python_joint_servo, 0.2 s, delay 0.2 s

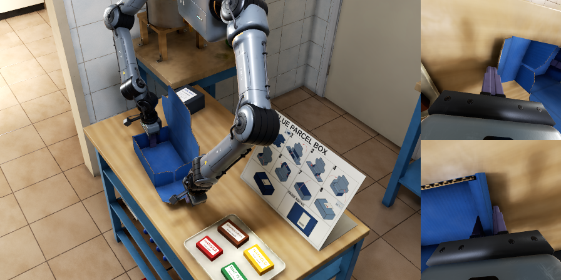R joints 39 27 -108 86 -42 -41 -42, 231 -128 15, 0 -1 -100, 0 -100 1, 14. L joints 36 59 -106 94 -16 -3 -72, 233 259 55, 0 -45 -89, -1 -89 45, 0. Torso joints 673. Base. Camera 659 1280 1282, -34 -68 -65, -89 45 0
right.servo_j([0.681, 0.476, -1.877, 1.509, -0.725, -0.721, -0.734])
right.gripper.move(0.014)
left.servo_j([0.637, 1.029, -1.846, 1.638, -0.288, -0.052, -1.248])
left.gripper.move(0.000)
torso.move(0.673)
base.move(0.000, 0.000, 0.000)

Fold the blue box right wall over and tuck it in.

right.servo_j([0.674, 0.465, -1.882, 1.491, -0.721, -0.722, -0.737])
right.gripper.move(0.010)
left.servo_j([0.667, 1.070, -1.812, 1.829, -0.331, -0.140, -1.190])
